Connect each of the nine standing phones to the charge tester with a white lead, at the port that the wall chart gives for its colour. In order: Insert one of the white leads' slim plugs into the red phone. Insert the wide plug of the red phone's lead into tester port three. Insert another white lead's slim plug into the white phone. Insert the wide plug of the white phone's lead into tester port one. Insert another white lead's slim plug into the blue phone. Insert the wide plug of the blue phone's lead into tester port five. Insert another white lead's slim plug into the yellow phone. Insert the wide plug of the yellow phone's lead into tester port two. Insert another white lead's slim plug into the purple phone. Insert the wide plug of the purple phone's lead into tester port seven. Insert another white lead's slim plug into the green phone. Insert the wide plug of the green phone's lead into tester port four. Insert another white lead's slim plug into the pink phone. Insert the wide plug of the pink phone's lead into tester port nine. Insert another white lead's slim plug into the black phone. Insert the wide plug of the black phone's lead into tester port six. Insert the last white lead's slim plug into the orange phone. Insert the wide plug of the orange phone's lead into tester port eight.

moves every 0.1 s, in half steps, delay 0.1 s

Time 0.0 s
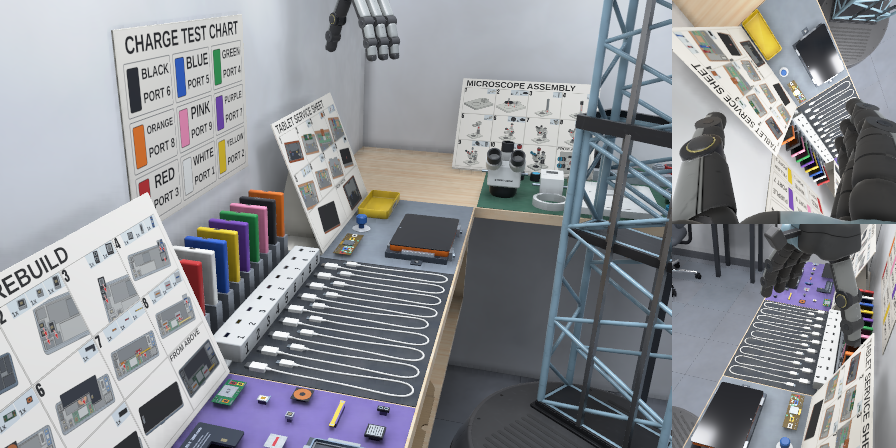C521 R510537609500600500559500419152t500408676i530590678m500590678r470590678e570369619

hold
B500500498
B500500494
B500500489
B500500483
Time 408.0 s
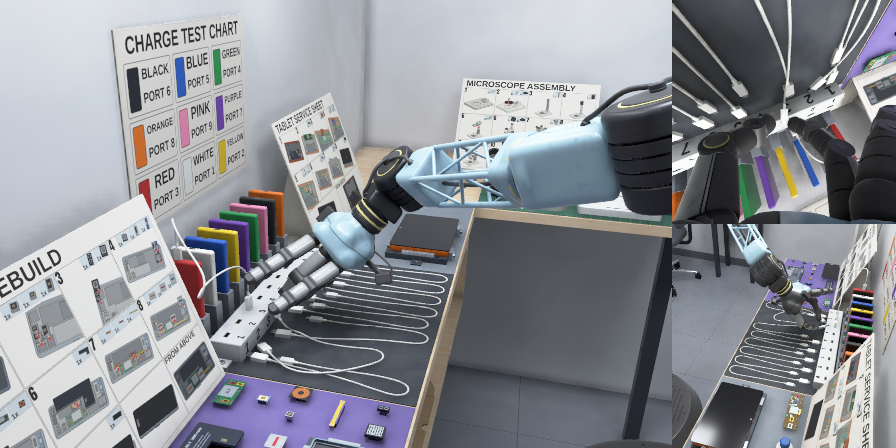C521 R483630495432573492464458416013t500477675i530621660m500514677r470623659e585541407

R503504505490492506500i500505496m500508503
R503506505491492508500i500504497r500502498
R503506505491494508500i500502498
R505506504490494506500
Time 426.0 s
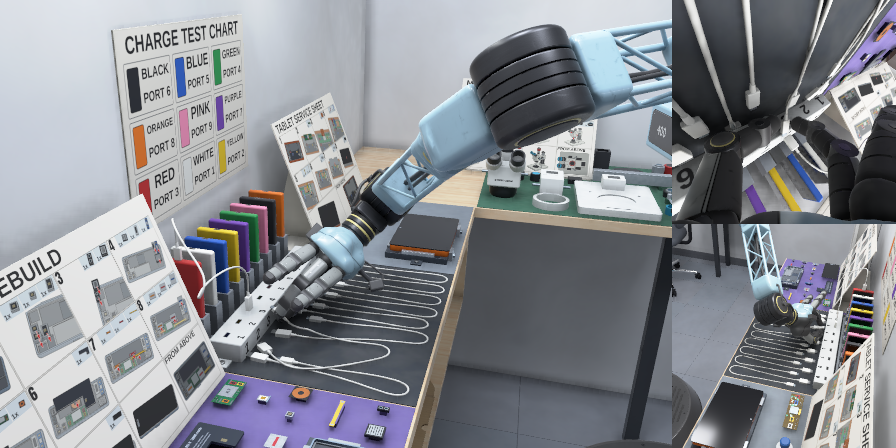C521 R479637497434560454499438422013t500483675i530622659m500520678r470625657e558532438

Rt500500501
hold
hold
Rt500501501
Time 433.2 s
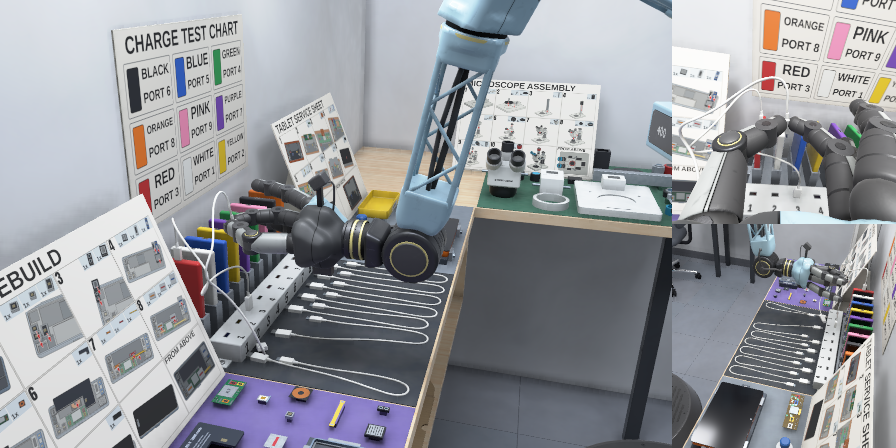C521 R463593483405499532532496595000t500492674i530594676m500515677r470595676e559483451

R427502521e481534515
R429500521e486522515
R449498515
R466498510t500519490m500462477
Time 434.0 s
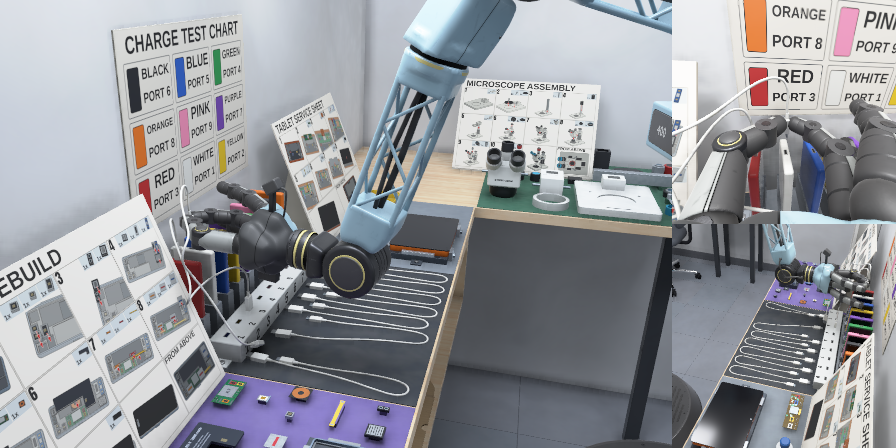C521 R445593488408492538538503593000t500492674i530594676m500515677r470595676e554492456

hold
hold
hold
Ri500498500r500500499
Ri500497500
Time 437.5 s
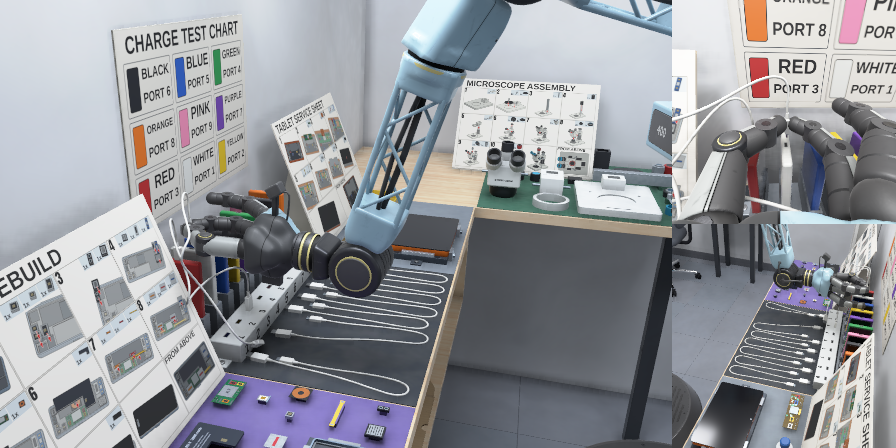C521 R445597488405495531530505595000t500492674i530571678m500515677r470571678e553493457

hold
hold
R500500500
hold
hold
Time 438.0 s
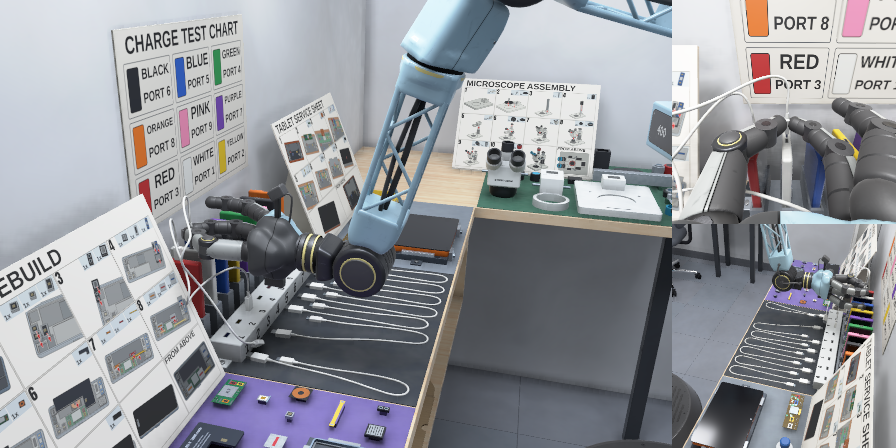C521 R446598488404495528527505596000t500492674i530571678m500515677r470571678e552494458

R501498497503512501500
R500498496505522502500
R500498496503518501500
hold
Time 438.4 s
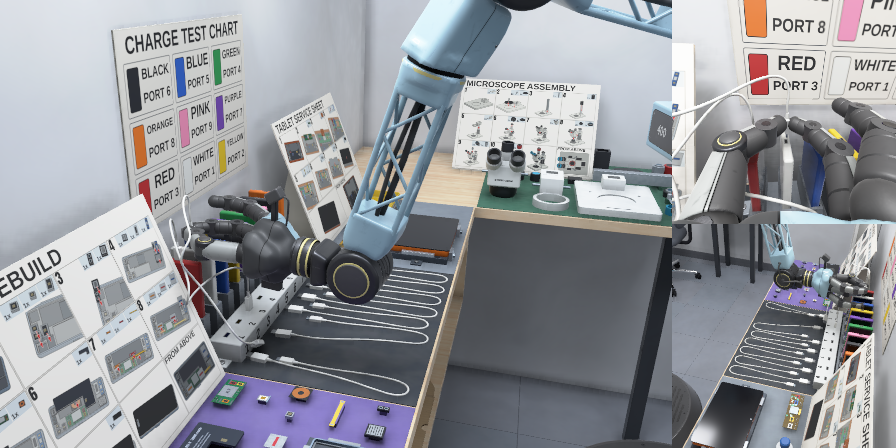C521 R446598487407494536536503593000t500492674i530571678m500515677r470571678e553495457

hold
hold
hold
R502506499500502500500
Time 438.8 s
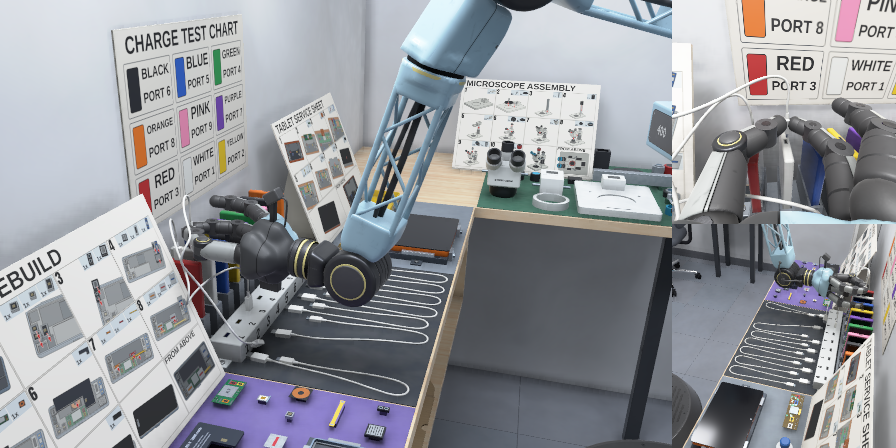C521 R446598488408494538538504593000t500492674i530571678m500515677r470571678e553495456

R503510498
R502510499499502498500
R498506501
R498502501
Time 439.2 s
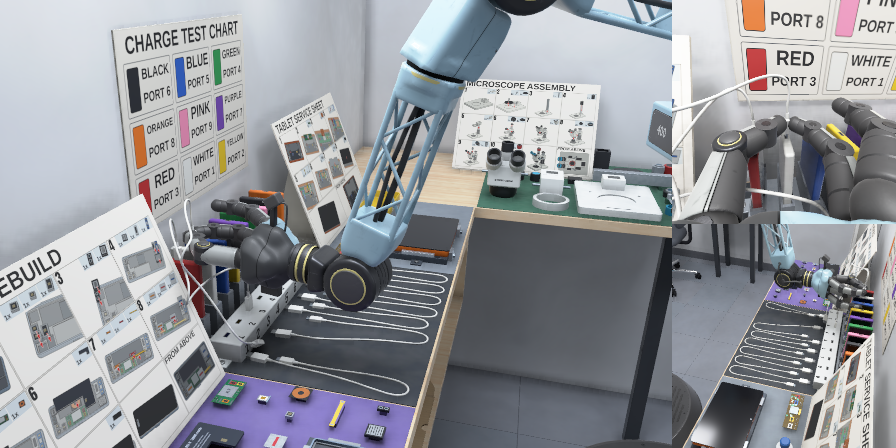C521 R446600488408495539539504592000t500492674i530571678m500515677r470571678e553496456

hold
hold
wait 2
R498500501
R496502500
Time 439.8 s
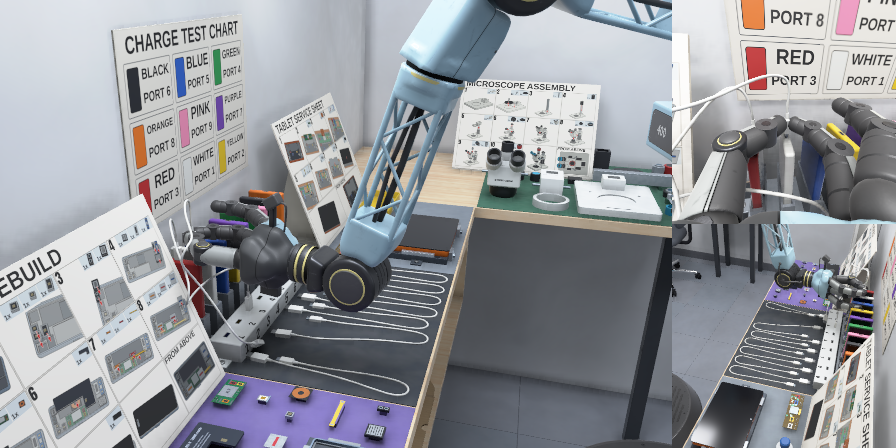C521 R446600487408495539539504592000t500492674i530571678m500515677r470571678e553497456

R497502502
R497502502
hold
R498502501
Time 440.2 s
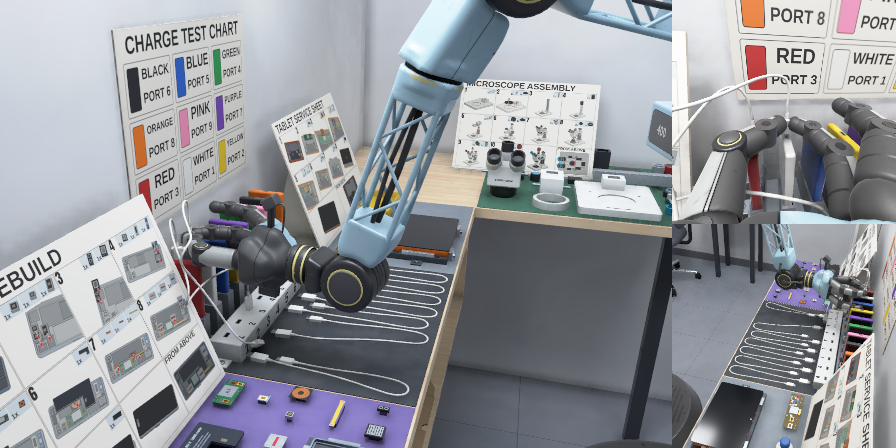C521 R445600488408495539539504592000t500492674i530571678m500515677r470571678e552497456

hold
hold
R500502500
hold
R500504500
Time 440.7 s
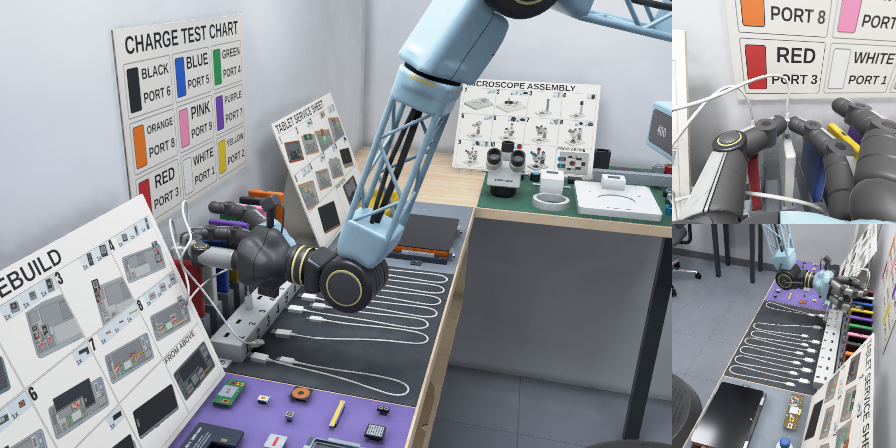C521 R445601488408495539539504592000t500492674i530571678m500515677r470571678e552498456

R502506499
hold
R502504499500500500500
hold
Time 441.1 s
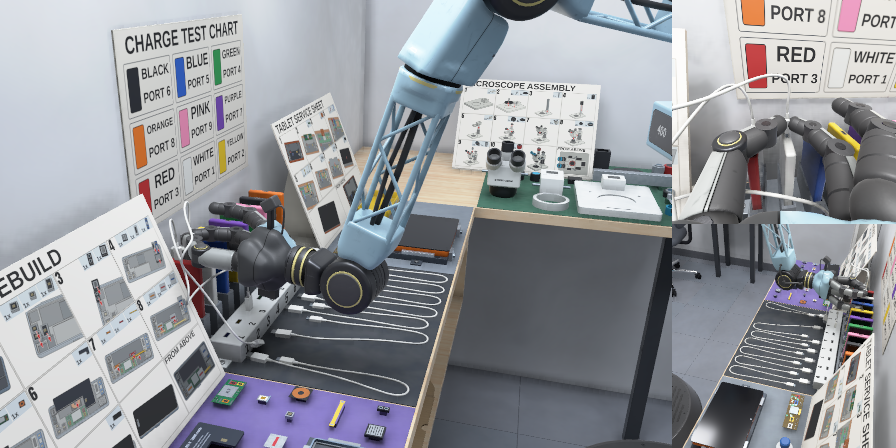C521 R445601488408495539539504592000t500492674i530571678m500515677r470571678e552498456

R500504500
hold
hold
R500508500e502506492
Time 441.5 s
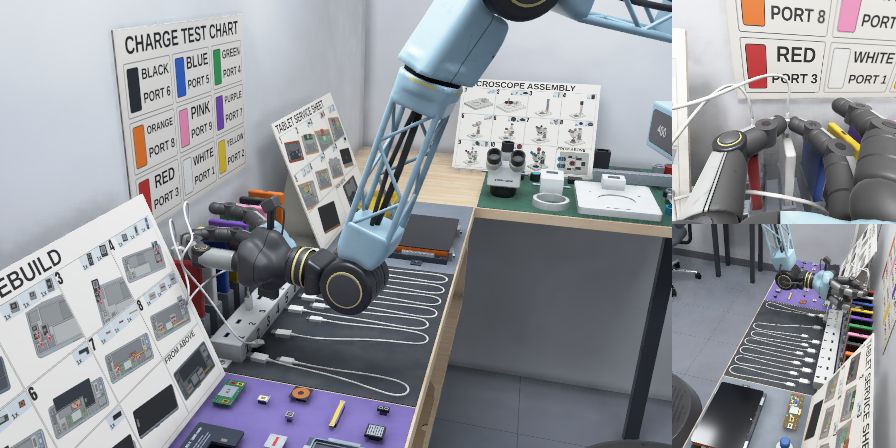C521 R445601488408494539539504592000t500492674i530571678m500515677r470571678e552498456

R500512500
R502514499
R501516502
R501518502
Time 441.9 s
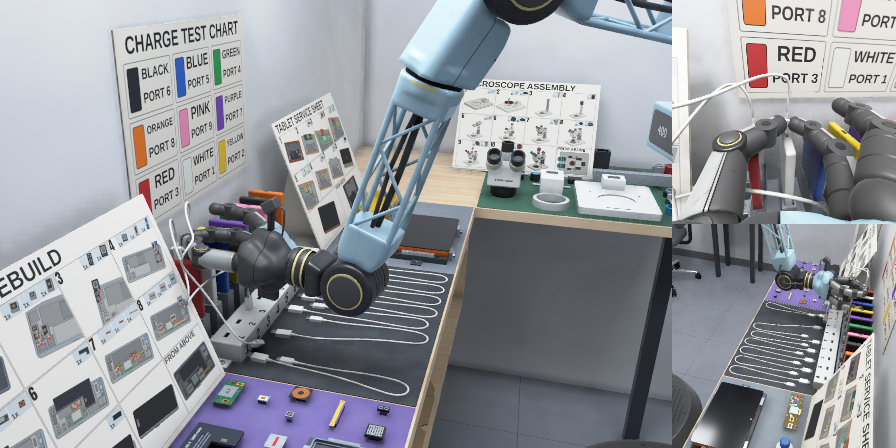C521 R445601487408494539539504592000t500492674i530571678m500515677r470571678e552499455

hold
R498518501
hold
R501510502
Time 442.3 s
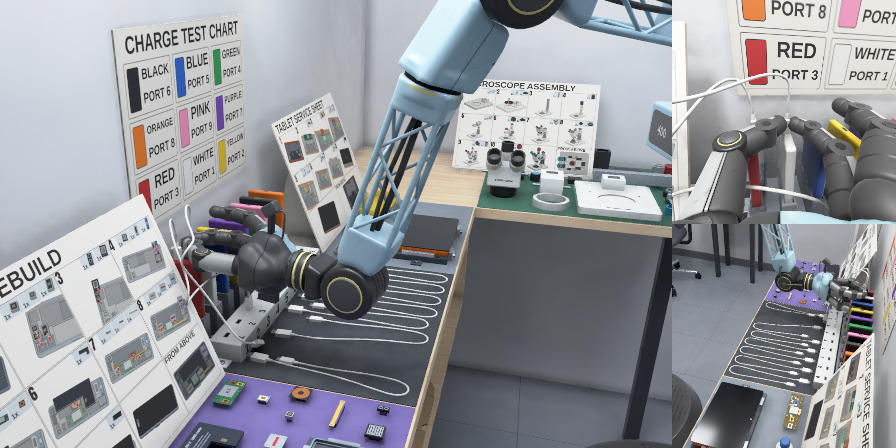C521 R445603487408494539539504592000t500492674i530571678m500515677r470571678e552500455

hold
hold
R500504500
R500500500
hold
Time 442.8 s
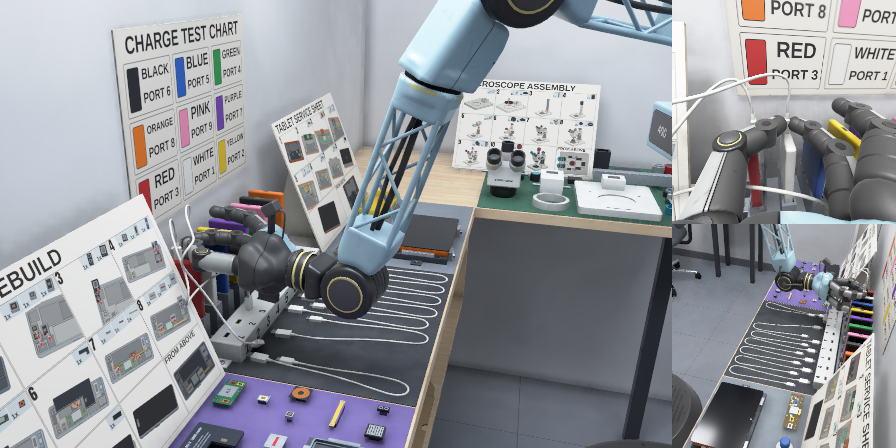C521 R445602487408494539539504592000t500492674i530571678m500515677r470571678e552500455

hold
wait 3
Rt500493503m500507500
Rt500490504m500506499
Rt500487505m500506499
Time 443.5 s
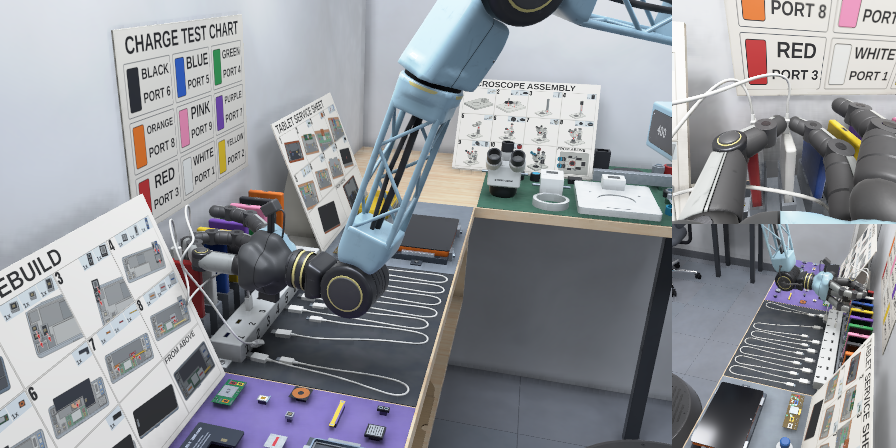C521 R445602487408495539539504592003t500491675i530571678m500517677r470571678e552499455

Rt500488504m500507499
Rt500494502m500504501
Rt500502499m500502502
Rt500511495m500498502
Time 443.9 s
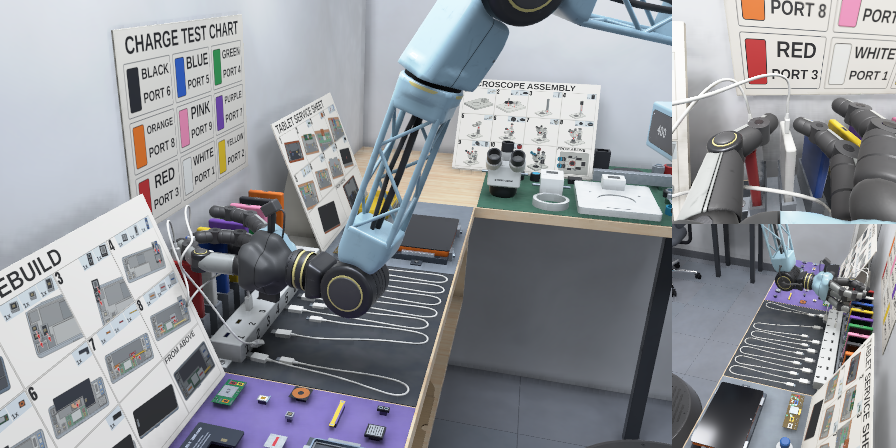C521 R445603488408495539539504592020t500480679i530571678m500523677r470571678e552499455

Rt500518492m500495502
Rt500520490m500494501
Rt500518491m500498500
R501500502t500510495m500499498
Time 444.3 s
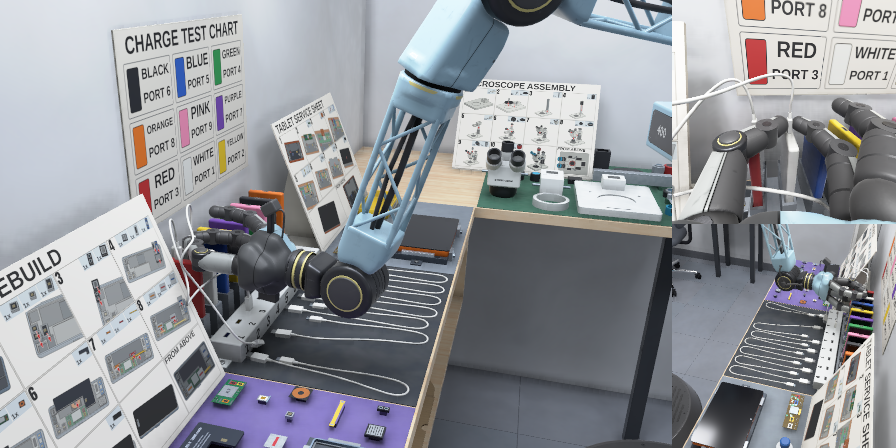C521 R445603487408495539539504592002t500495672i530571678m500521680r470571678e552499455

Rt500502500m500502498
Rt500493505m500502498
R507500501t500485508m500500498
R515498498t500479508m500497497
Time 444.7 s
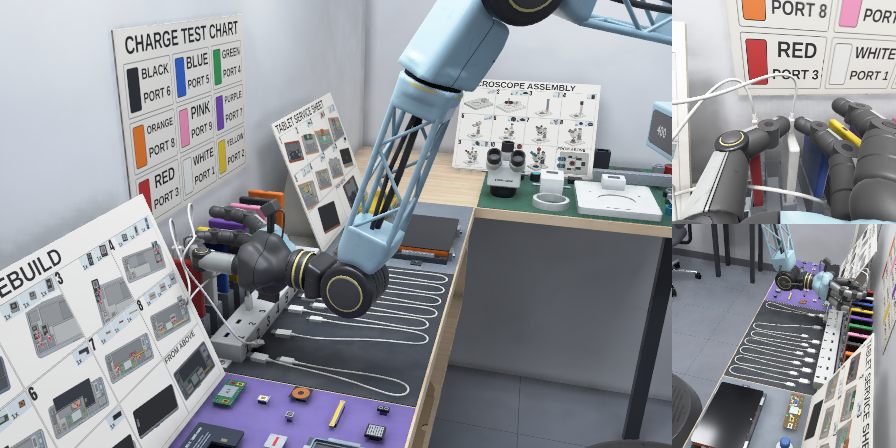C521 R445602487408495539539504592006t500495673i530571678m500524678r470571678e552499455

R528496493t500477507m500497499
R541494488t500489502m500498500
R551490485t500504498m500499502
R559488483t500511496
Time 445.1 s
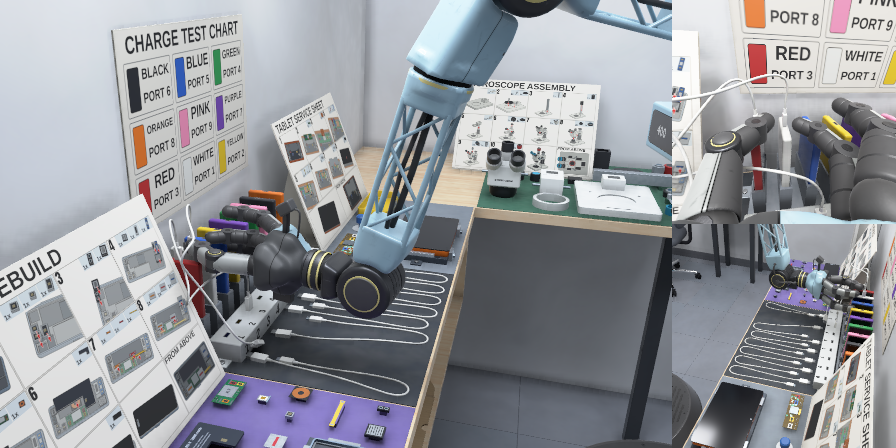C521 R452602486408495539539503592023t500475680i530571678m500521677r470571678e553497454

R548492487t500511496
R522496494
R503500501
R498500501t500502499
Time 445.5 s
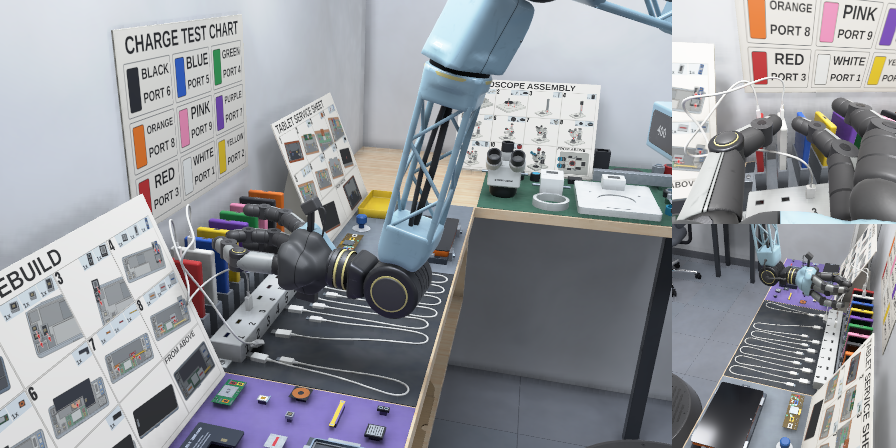C521 R460600483408495539539504592012t500486676i530571678m500521678r470571678e556493451

hold
hold
hold
R539500487498498492500t500493500i500533492m500498500r500534492e514474488
R579500474496496484500t500489500i500549483m500501500r500549483e526450481
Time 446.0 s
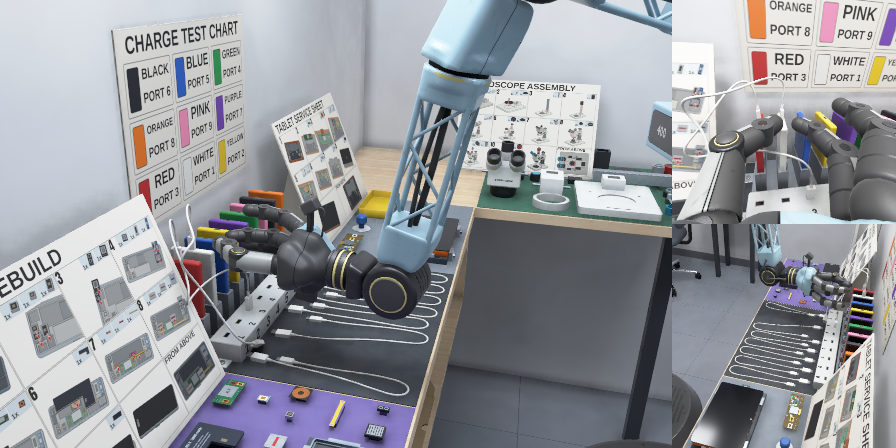C521 R461600483408495539539503592011t500487676i530572678m500521678r470571678e556493451

R598502466496494484500t500488500i500548479m500504500r500548479e528452477
R593512466496494489500
R589520463497496490500t500495500
R589526461498496488500
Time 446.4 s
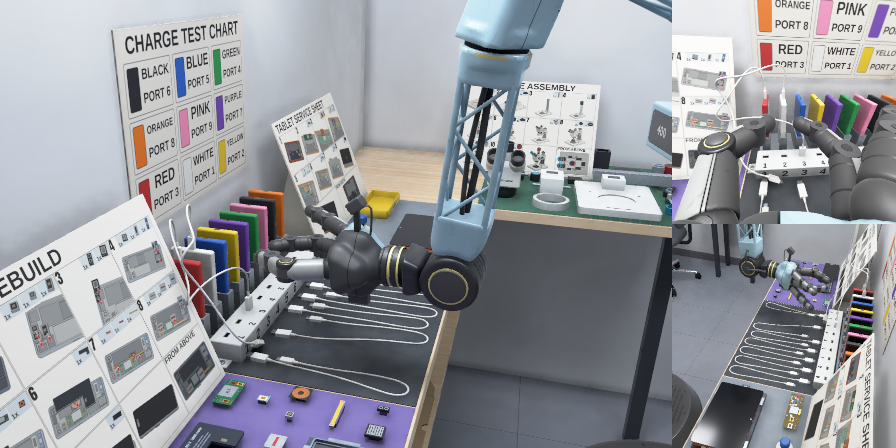C521 R480602476407506535535502594025t500475676i530623658m500523678r470623658e561484447

R583534460496494481500
R574538465493494476500
R556536473491494473500
R538534481491494468500e511458515
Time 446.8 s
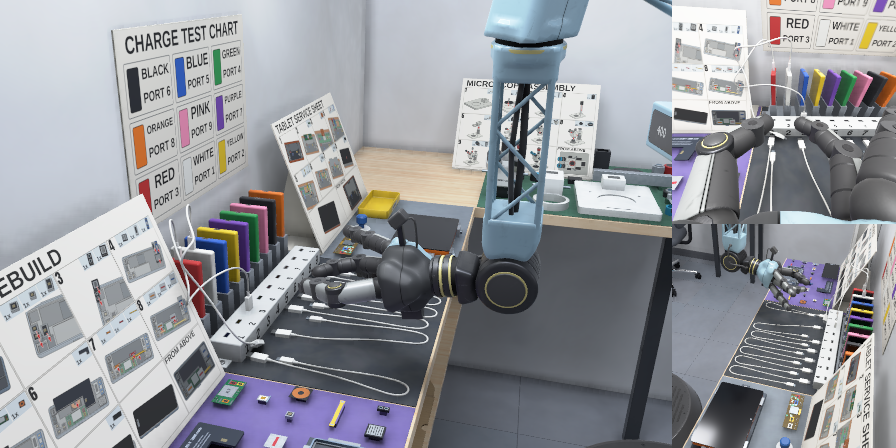C521 R497610468407521531531501595027t500474676i530625657m500524678r470625657e564481444

R521528488491496464500
R512522493491496464500
R502518496489496465500
R498516501490498466500
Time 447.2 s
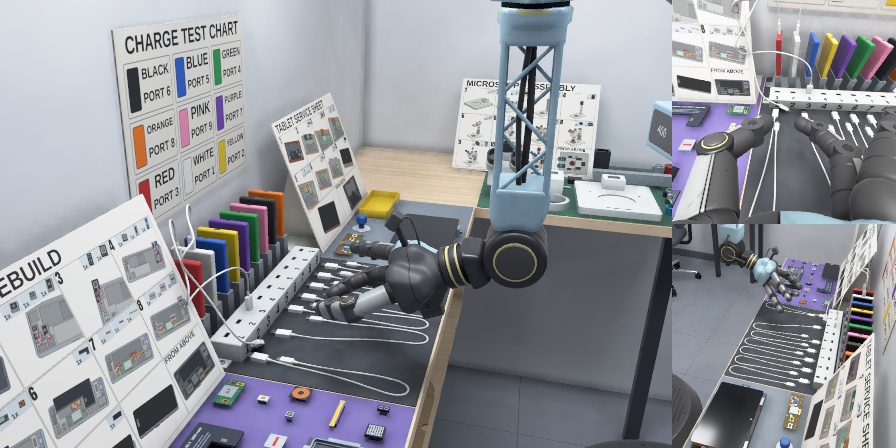C521 R502616466414544525528500596027t500474676i530625657m500524678r470625657e566471449

R498508501494498478500
hold
hold
R500500500
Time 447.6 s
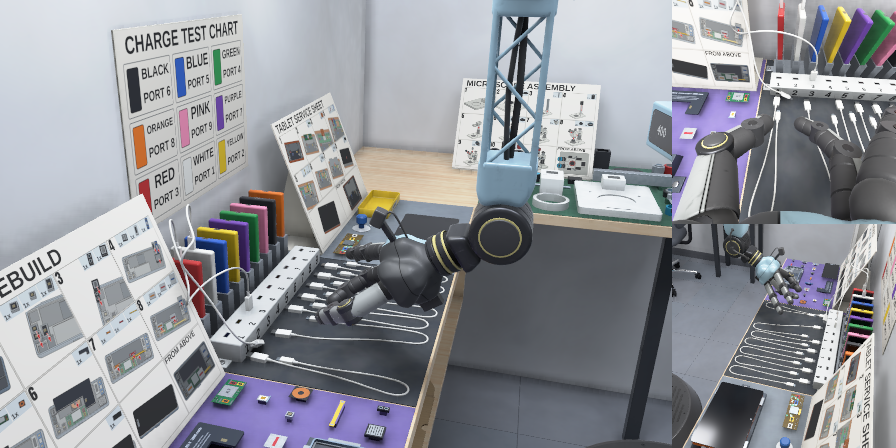C521 R501618465420556523527500596027t500474676i530625657m500524678r470625657e566465455

hold
hold
R503508526
R507516553
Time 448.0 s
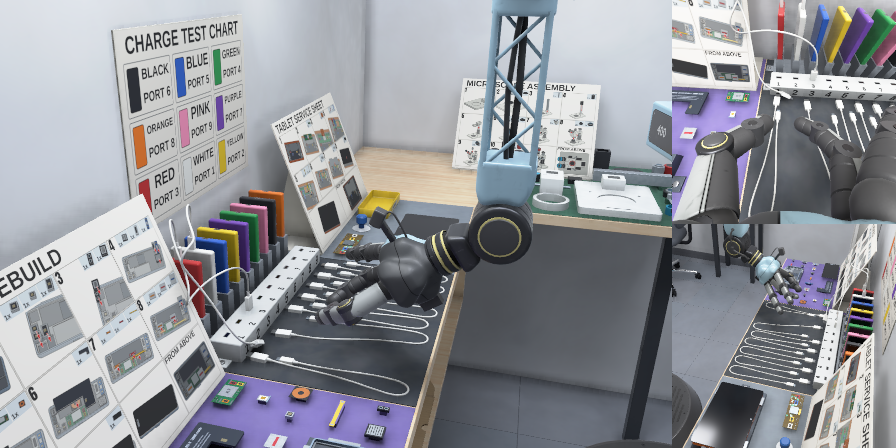C521 R501618466420556523527500596027t500474676i530625657m500524678r470625657e566464456

R508520567
R508518562
R506512536
R502504512
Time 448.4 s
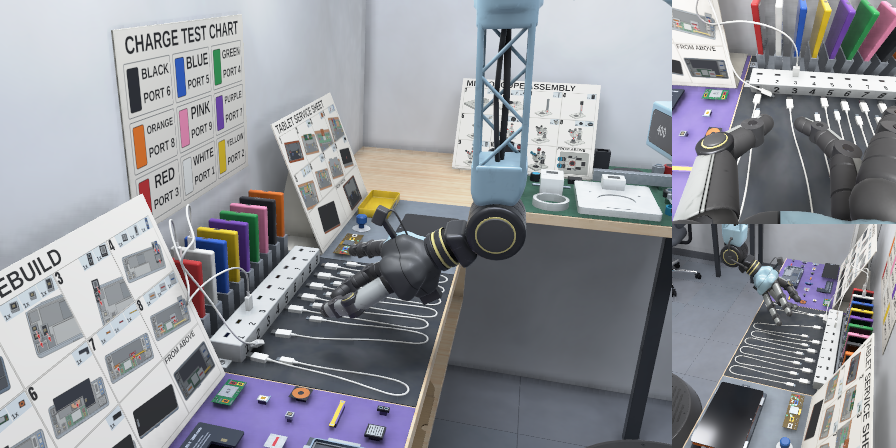C521 R503622479420556523527500596027t500474676i530625657m500524678r470625657e562468462

hold
hold
hold
R477502488510492497500e508504477
R453506474521484493500e511510459
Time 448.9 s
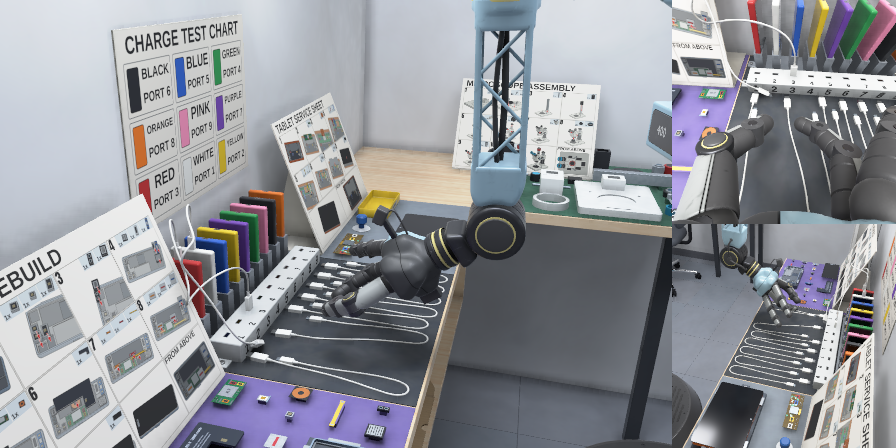C521 R503622479420556523527500596027t500474676i530625657m500524678r470625657e561468463

R444510465527482491500e511514455
R447510468527482491500
R448508469527482491500
R445506467526482492500
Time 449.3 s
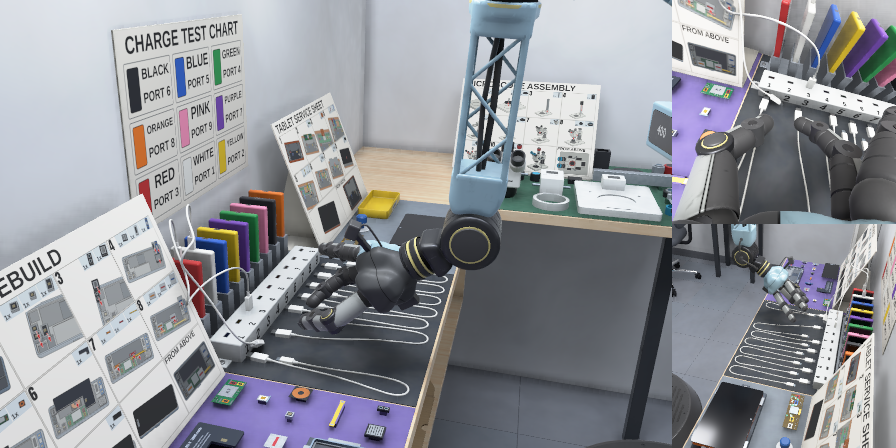C521 R492624473420556523515481597027t500474676i530625657m500524678r470625657e563471454

R445508467526482492500
R446510469526482492500
R447508468527480494500
R449506471527482494500
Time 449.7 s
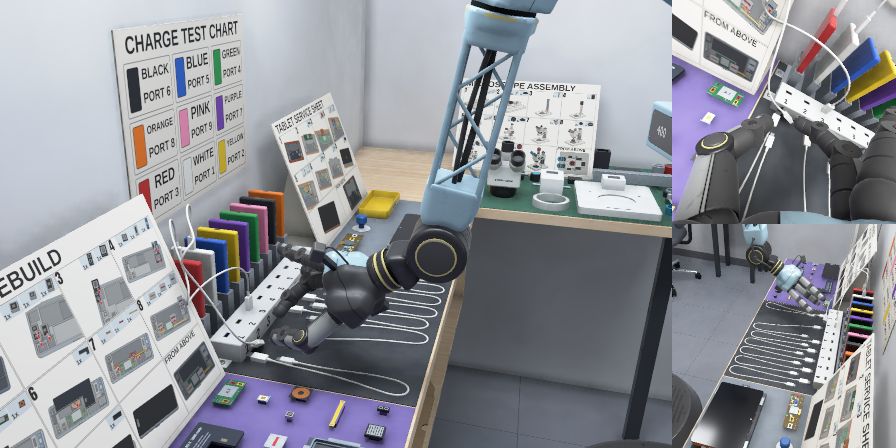C521 R480626466421556523500462593027t500474676i530625657m500524678r470625657e565476446

R469504481516490496500
hold
hold
hold
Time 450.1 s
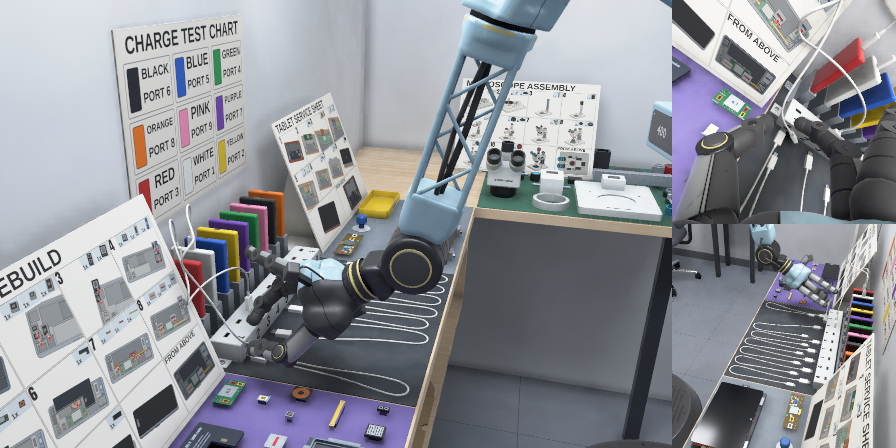C521 R473627461420556523491451587027t500474676i530625657m500524678r470625657e567479440

hold
R485516506
R470528512e485532502
R474526510
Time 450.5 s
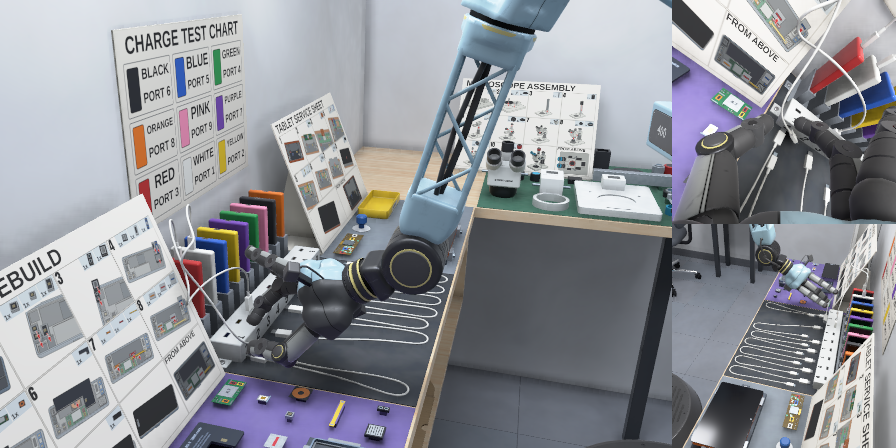C521 R472628462420556523491451587027t500474676i530625657m500524678r470625657e566481441

R486510503
hold
hold
hold
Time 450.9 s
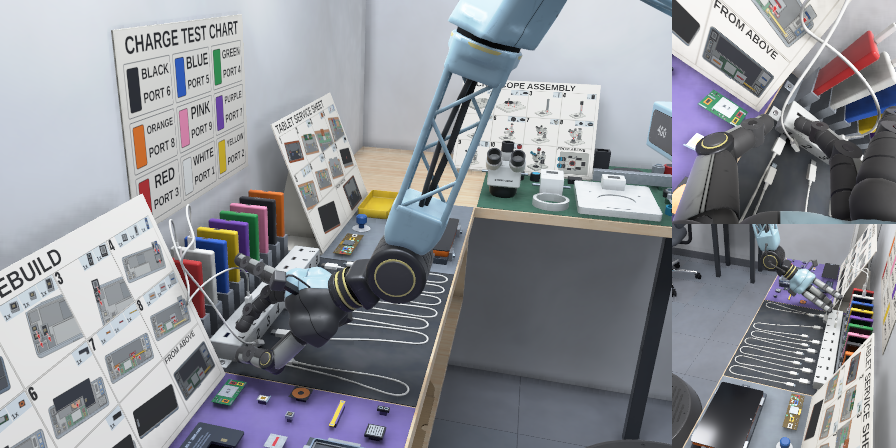C521 R468631463420556523491451587027t500474676i530625657m500524678r470625657e564485441

hold
R500500500t500514499m500492500
hold
Rt500514499m500492500
Rm500491499
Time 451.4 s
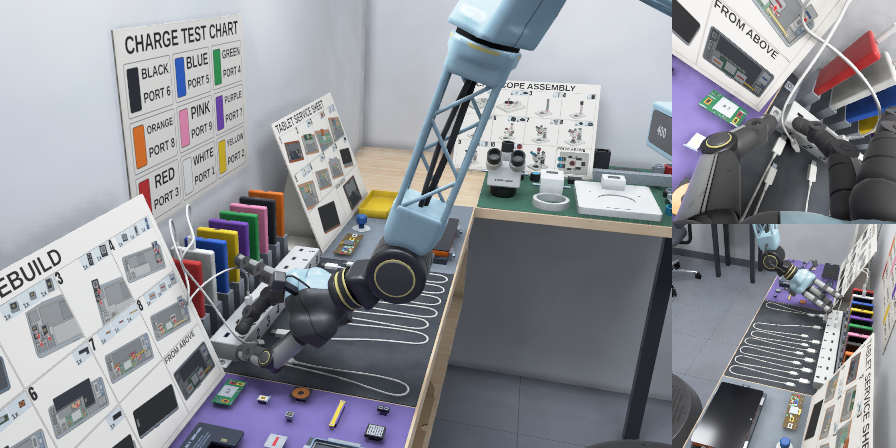C521 R468632463420556523491451587015t500482676i530625657m500519678r470625657e564485441

Rm500491499
hold
hold
hold
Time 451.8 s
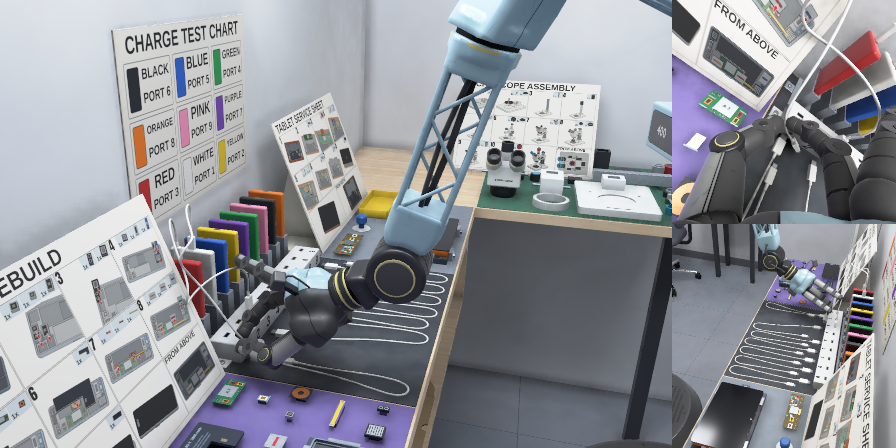C521 R468631463420556523491451587001t500488675i530625657m500512678r470625657e564485441

hold
R504480502494504501500
R509460504488508502500
R512452509482512505500
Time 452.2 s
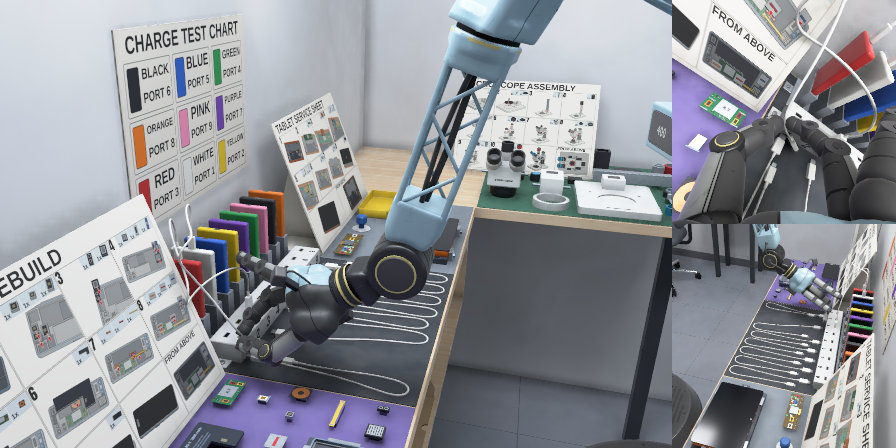C521 R469629464420556523493454588001t500488675i530625657m500512678r470625657e564483442

R512456516482514505500
R511462524480514505500
R515466531478514506500
R516474537476516507500
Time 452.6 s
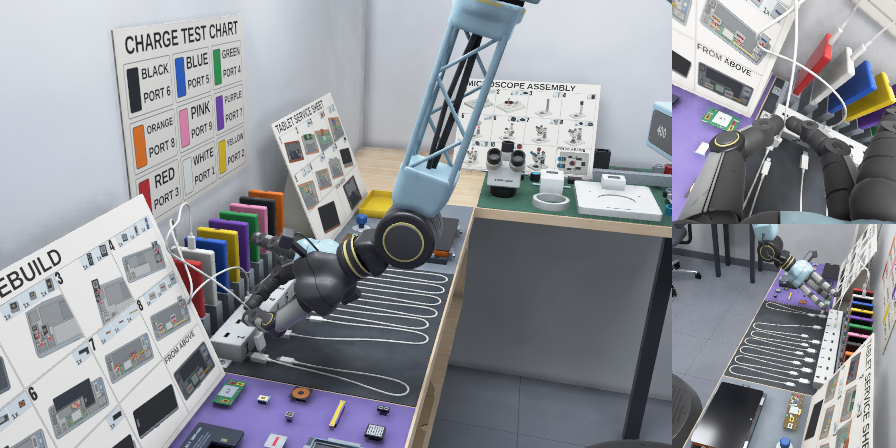C521 R471620467420556523504467594001t500488675i530625657m500512678r470625657e565473449

R514482538474518508500
R513492539474518508500
R512496537474518508500
R509504527474518508500
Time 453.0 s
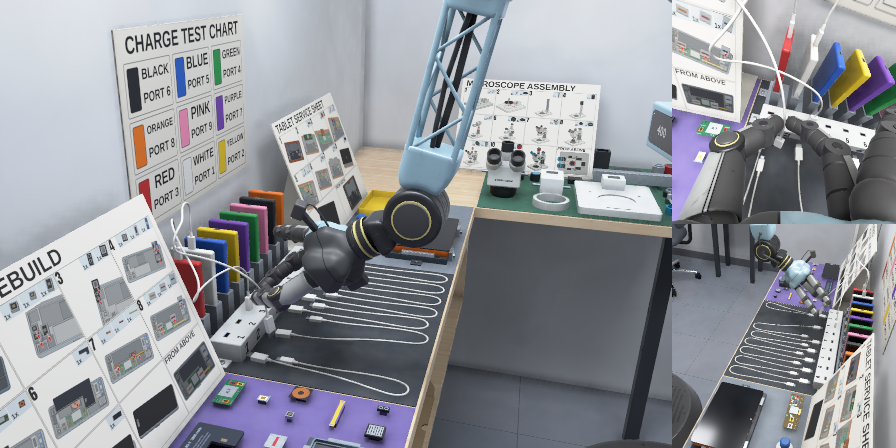C521 R475617475420556523518486597001t500488675i530625657m500512678r470625657e563467460

R505508518476516507500e487504530
R503506510486510503500e493504516
R501502502
hold
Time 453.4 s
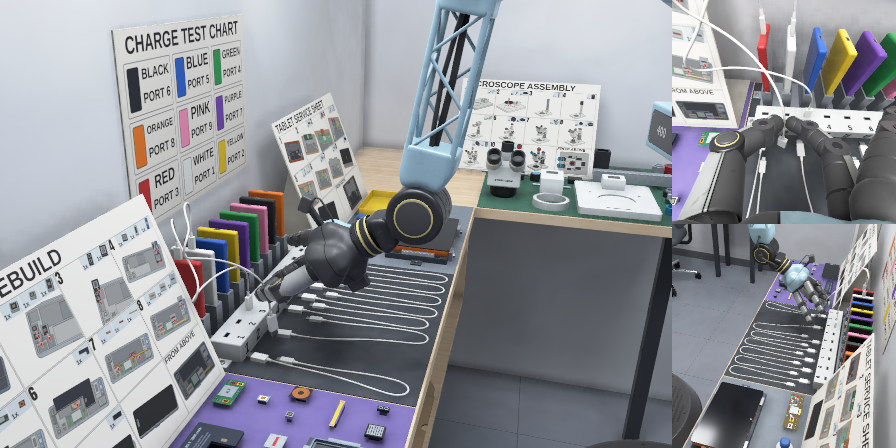C521 R476617479420556523528500596001t500488675i530625657m500512678r470625657e560467467

hold
hold
hold
hold
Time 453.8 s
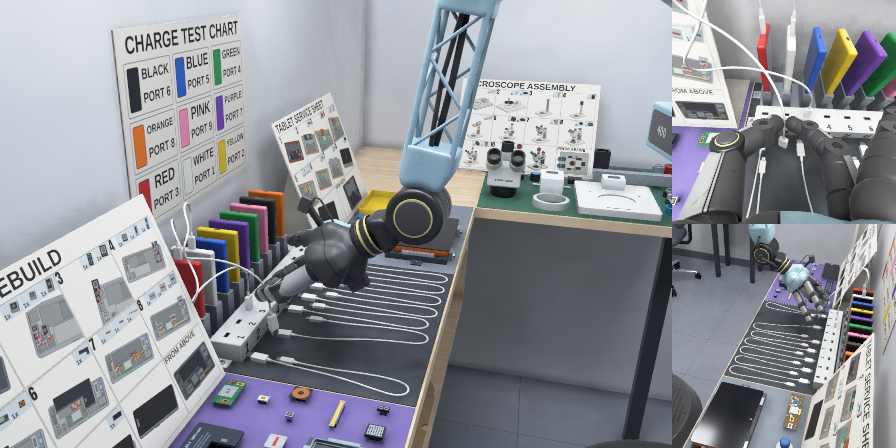C521 R476618479420556523528500596001t500488675i530625657m500512678r470625657e560467467

hold
hold
hold
hold
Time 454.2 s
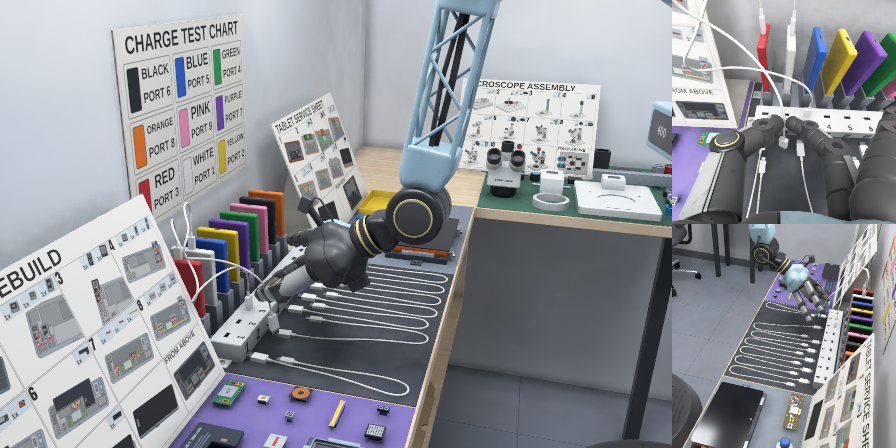C521 R476618479421556523528500596001t500488675i530625657m500512678r470625657e560467467

hold
hold
hold
R505508497500496500500
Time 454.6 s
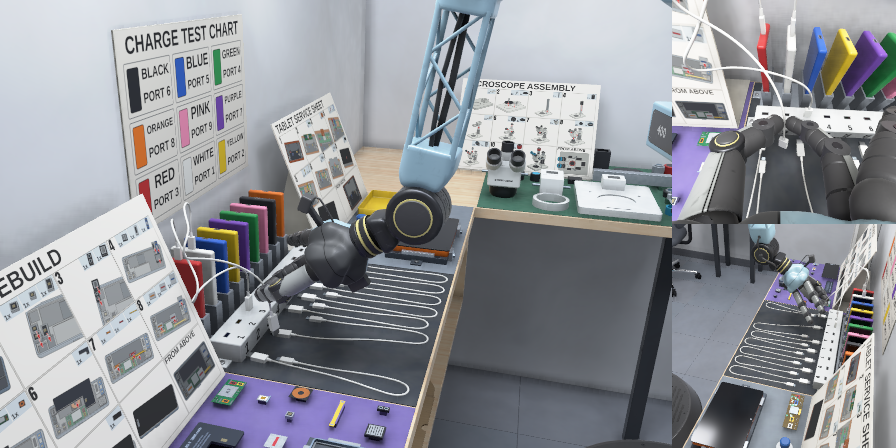C521 R476618479421556523527500596001t500488675i530625657m500512678r470625657e560467467

R510518494500490500500
R510522494500488500500
R510520494498488501500
R507516496
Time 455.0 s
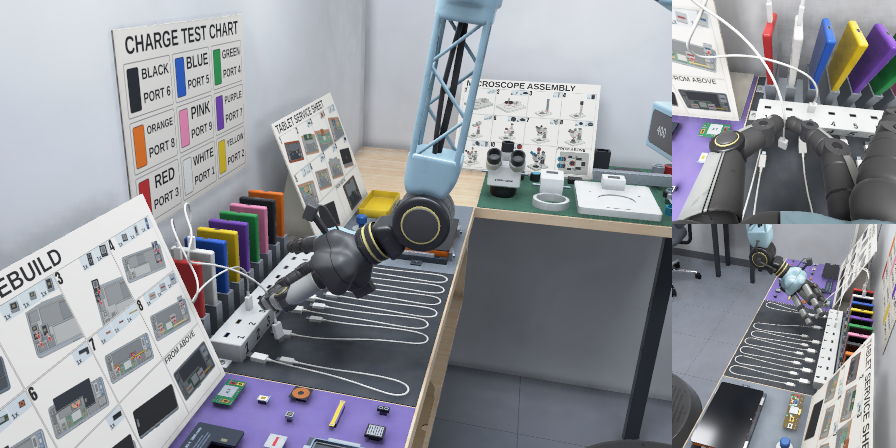C521 R477621477419556518521500598001t500488675i530625657m500512678r470625657e559469469

R502514499
R490512503
R481510506
R478510510
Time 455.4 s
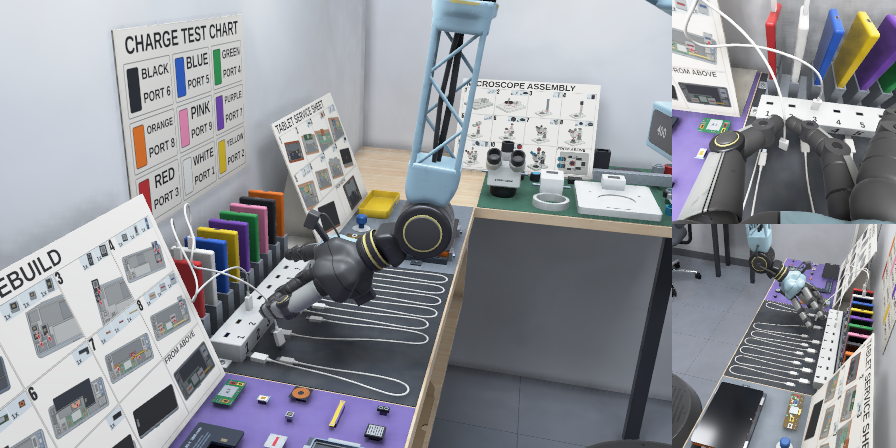C521 R477624477419556516519500598001t500488675i530625657m500512678r470625657e557472470

R480510509
R479512507
R479514507
R477514508
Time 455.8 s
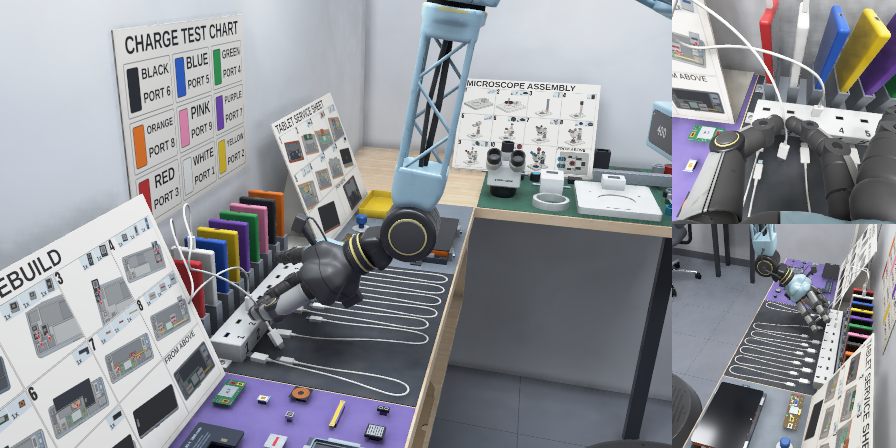C521 R472627479419556516519500598001t500488675i530625657m500512678r470625657e555475472

R479512507
R489508504
R497502502
hold
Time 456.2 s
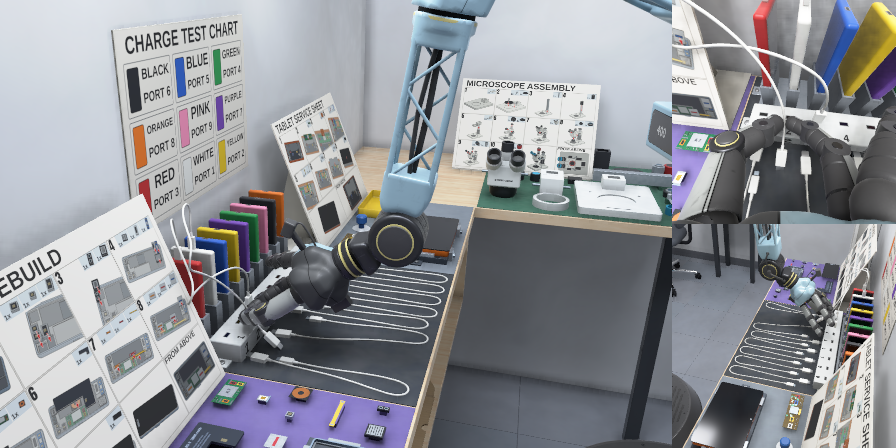C521 R468629480419556516519500598001t500488675i530625657m500512678r470625657e553478473

hold
R500500500
hold
Rt500497501m500501500
Rt500492501m500505500
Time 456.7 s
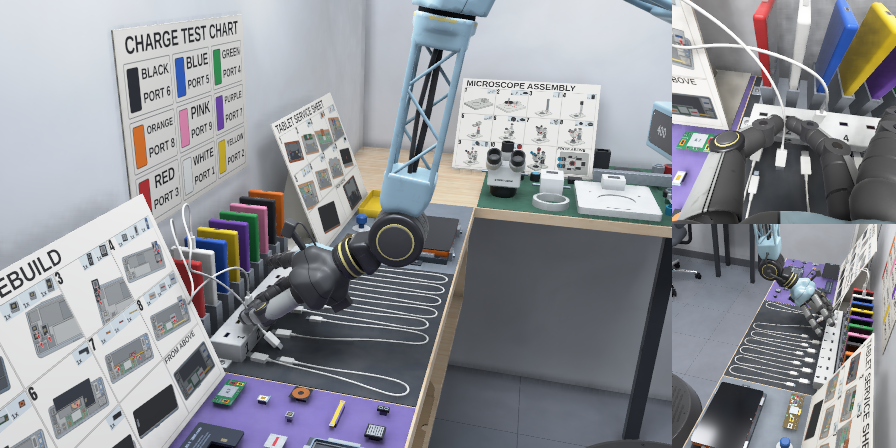C521 R468629480419556516519500598001t500488675i530625657m500512678r470625657e553478473

Rt500488500m500510499
Rt500487500m500512500
R503498501t500491500m500509500e502498492
R517492497t500495500
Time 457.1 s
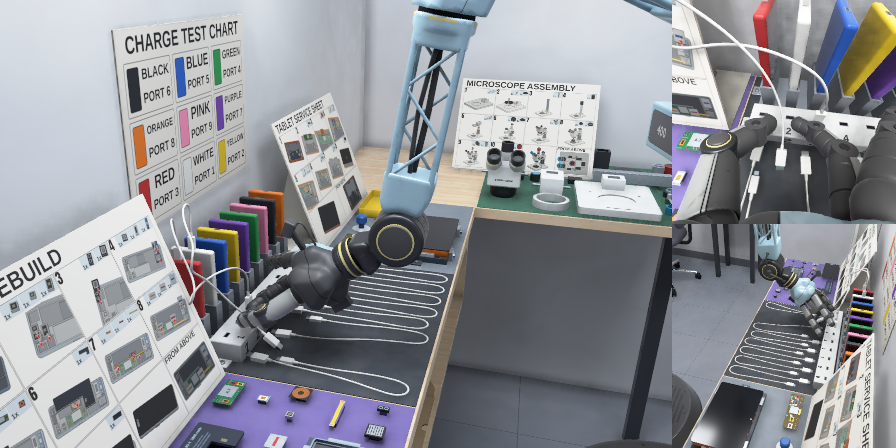C521 R468629480419556516519500598022t500476676i530625657m500521678r470625657e553478473

R533486493m500501500
R540486489500502500500
R541492488500506500500
R541496486500508500500
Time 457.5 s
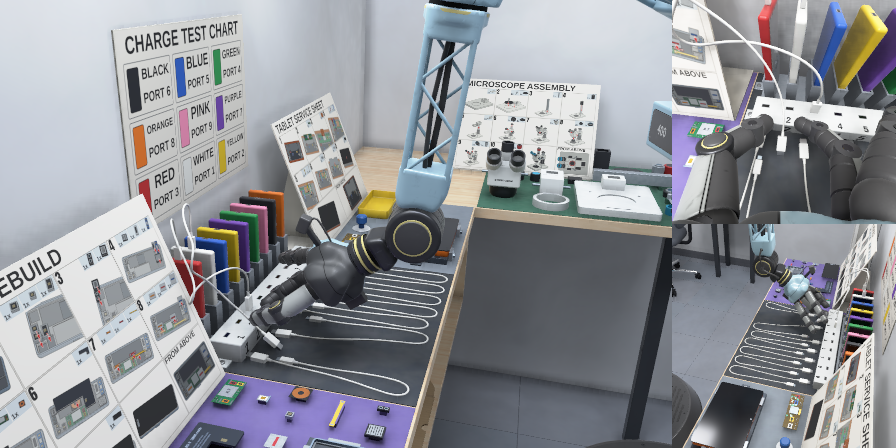C521 R475626479419556516520500598027t500473676i530625657m500524678r470625657e555475471

R541496486501508502500
R541496486502508499500
R538498486502508499500
R525498491500506500500
